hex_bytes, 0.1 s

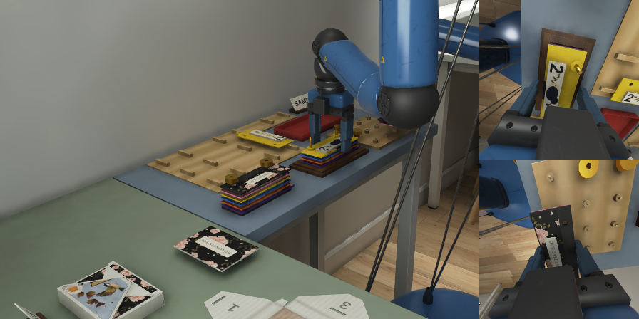R 396 452 1353, 0 100 0, -72 0 69, 57. L 186 457 1197, 0 100 0, -72 0 69, 75. Base. Camera 504, -2 38 93, 100 6 0

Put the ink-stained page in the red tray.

8008008008008008006F78027FE8048008008006FA800800800
